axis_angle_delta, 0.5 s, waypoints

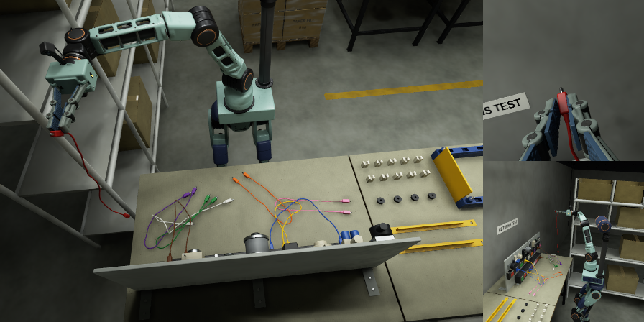R 540 -437 666, 100 1 -2, 1 -100 0, 13. Base. Camera 993 -42 1164, -53 2 -85, 9 100 -3

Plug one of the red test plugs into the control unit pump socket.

position: -0.1 0.1 0.0; rotation: -0.13 0.98 -0.13 0.8; gripper: 0.0
base: 0.0 0.0 0.0
